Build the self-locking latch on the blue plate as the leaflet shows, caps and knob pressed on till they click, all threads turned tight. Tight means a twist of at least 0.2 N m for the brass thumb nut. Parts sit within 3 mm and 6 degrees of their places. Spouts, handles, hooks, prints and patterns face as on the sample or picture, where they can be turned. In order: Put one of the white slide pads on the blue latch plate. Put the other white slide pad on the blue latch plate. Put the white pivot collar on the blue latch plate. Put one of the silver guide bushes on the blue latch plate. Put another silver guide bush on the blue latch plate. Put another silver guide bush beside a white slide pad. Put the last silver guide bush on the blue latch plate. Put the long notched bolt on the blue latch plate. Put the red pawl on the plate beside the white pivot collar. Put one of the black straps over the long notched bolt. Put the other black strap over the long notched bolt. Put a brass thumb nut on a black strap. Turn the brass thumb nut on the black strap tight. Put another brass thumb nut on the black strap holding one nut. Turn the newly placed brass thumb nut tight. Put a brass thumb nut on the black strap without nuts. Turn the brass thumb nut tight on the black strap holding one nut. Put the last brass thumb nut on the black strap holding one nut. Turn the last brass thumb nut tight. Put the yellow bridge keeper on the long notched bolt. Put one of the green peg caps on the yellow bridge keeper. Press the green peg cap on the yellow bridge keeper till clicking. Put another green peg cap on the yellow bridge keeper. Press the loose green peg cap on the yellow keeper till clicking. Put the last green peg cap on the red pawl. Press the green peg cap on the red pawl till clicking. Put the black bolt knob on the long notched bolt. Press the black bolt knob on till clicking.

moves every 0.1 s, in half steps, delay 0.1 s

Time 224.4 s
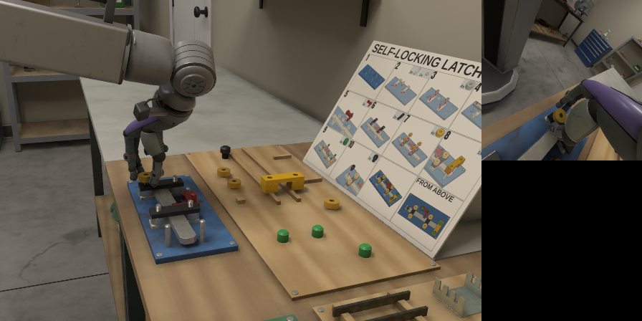C520 R458584450501600500414501552029t515526622i524570623m507570622r491532578l482532571e461528433

R500498500499410501500t500502500i500495499m499499500
R500498500499436501500t500505500i500493499m499496500
R500496500499460501500
R499496499499480501500t500504500m500496500
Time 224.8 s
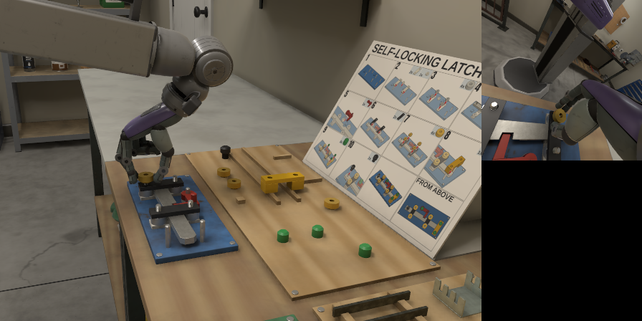C520 R458584450501600501400501499023t515528622i524565623m506568622r491532578l482532571e463528444

R499498499t500499500i500500501m500496500
Rt500502499i500501500m501500500
Rt500507498i499499500m500499500r500499497l501500498
Rr500499496l502499496
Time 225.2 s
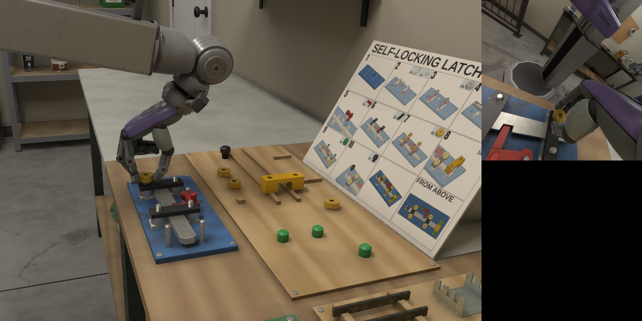C520 R458584450500600500400500494022t515528622i524564623m506565623r491532578l482532571e463528445

R499498499500506500500i500498499m500498499
R499498499500518500500i500498499m500497499r500499496l501499496
R499498499500538500500t501508498i500497499r500499496l501499496
R497498500500562500500t501509498m500496499r500499496
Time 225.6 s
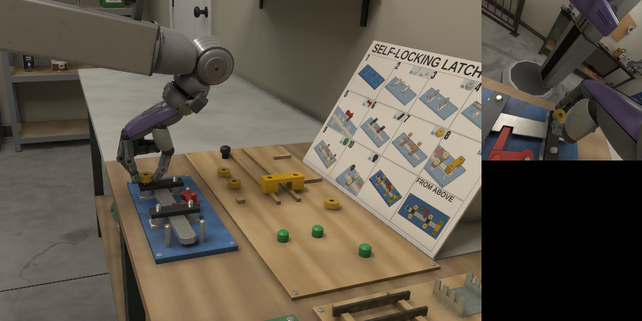C520 R458584450500600500400500501020t515530622i524564622m506566623r492530574l483531566e463528443

R497498500501586499500r500499496l501500496
R497498500501604499500i499497500r500499496l501500497
R499498499501614499500t501510497i499496499m499495498r500499496l501500497
R497500500500616500500t501511496i499495499m499494498r500499496l501500497
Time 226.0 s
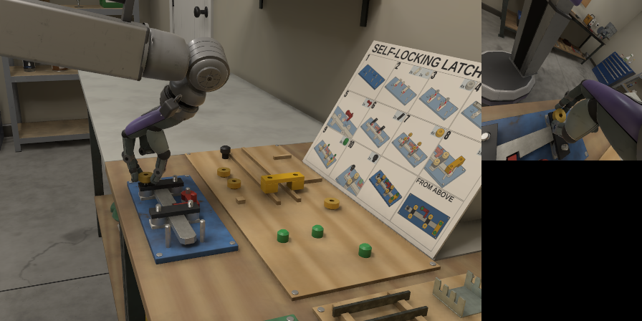C520 R458584450500600500413501549019t515530622i524564623m507566623r492529570l483531561e461528432

R497500500501618499500t502512496r500499496
R499498499501618499500r500500496l500500498
R499498499501618499500r500500496l500501498
R499498499501618499500
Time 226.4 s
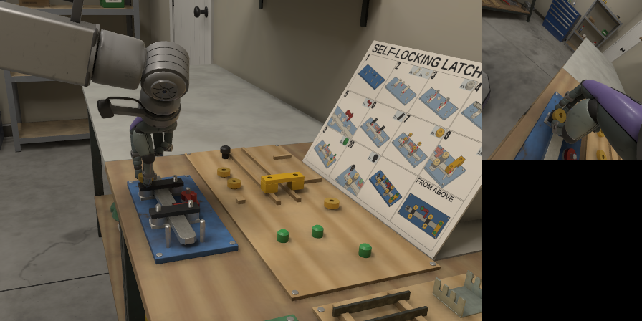C520 R458584450500600499473501596019t515530622i523563623m506565622r492528567l483530558e446528418

R499500499500616497500
R499500499500618497500
R499498499500612497500
R499498499499604499500
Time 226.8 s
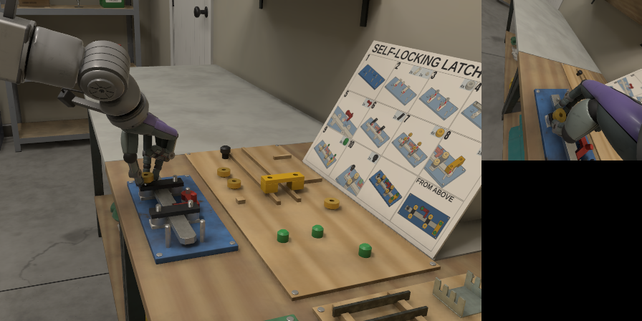C520 R458584450499600500550501587019t516531622i523564623m506565623r492528564l483531556e425527417

R499500499499596499500
R499500501497594497500t500511497i499494499r500500498
R500500500497592497500
R500500500497598497500
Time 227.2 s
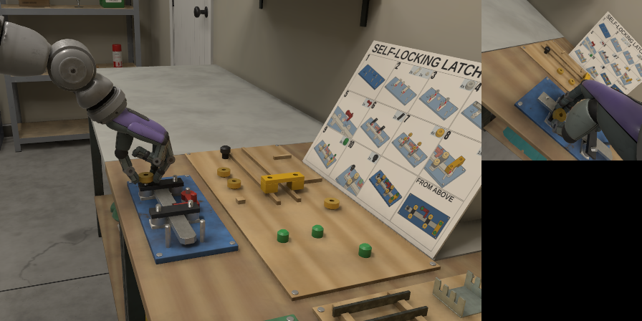C520 R458584450499600501593501536018t516531622i524564623m506566623r492528564l483531556e412526426

R501500499497610500500
R501498499497618500500
R501498496496620499500
R500500497496620499500
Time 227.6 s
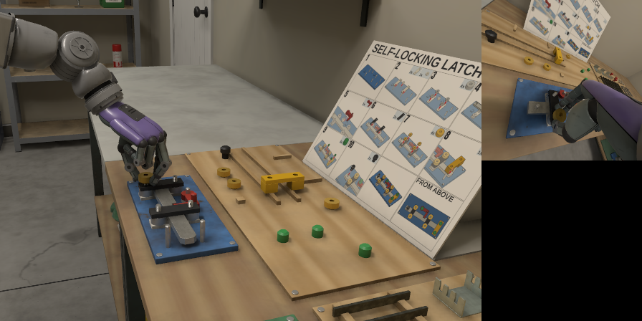C520 R458584451499600502595502468019t515531622i523564623m506566623r492528564l483531556e411527442

R500500497496620502500
R500498497499618501500
R500498497499618501500
R500500497497618503500
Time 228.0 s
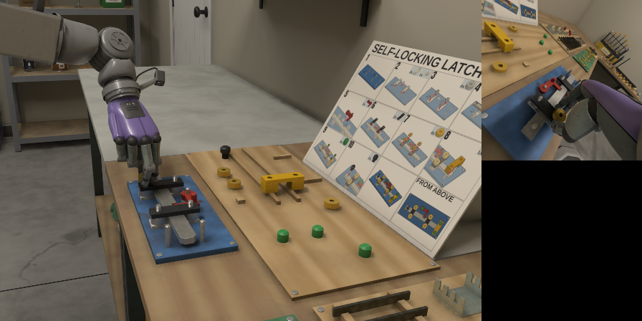C520 R459584451500600501543501410019t515531622i524564623m506565623r492528564l483531556e423528459

R500500497497618503500
R500498497499610501500
R498498496499598501500i499495499
R497498497500576503500t500505498i500498499m500497499r500500499
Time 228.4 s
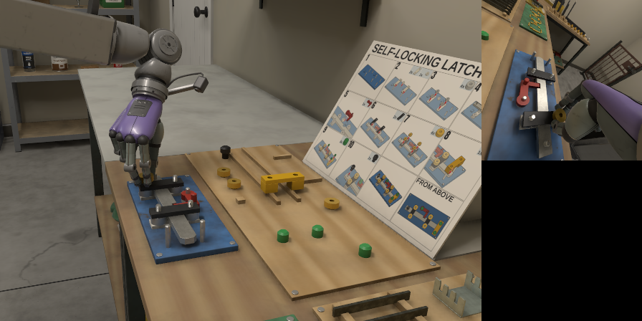C520 R459585450501600500467500406019t515531622i524563623m506565623r492528564l483531556e443528464

R497498497501552501500t501500500i500501500m500501500r500500501
R499498499501528501500t501500500r499500500
R499498499500512500500t501500500i500501500m500501500r500500499
Rt500500499i500501500m500501500r500500499
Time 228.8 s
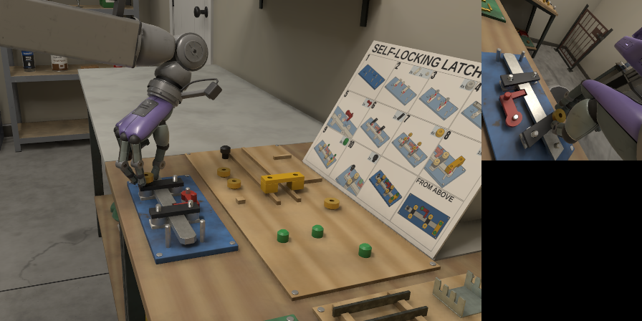C520 R458584450500600500433500425021t515529622i524564623m506566623r492528564l483531556e453528461

R499500499t500499500i500502500m500502500
Rt500497500i500504500m500504500
Rt500496500m500502500
Rt500497500r500500501l500500501
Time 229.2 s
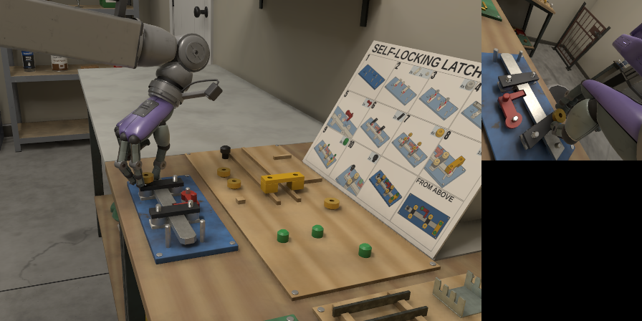C520 R458585450500600500432500426028t515526622i524568623m506569623r492528564l483531556e453529461

Rt500499500r499501505l500500502
Ri500501500r499501506l500500505
R501500499m500501500r499503507l500500508
Rr500502508l500501510
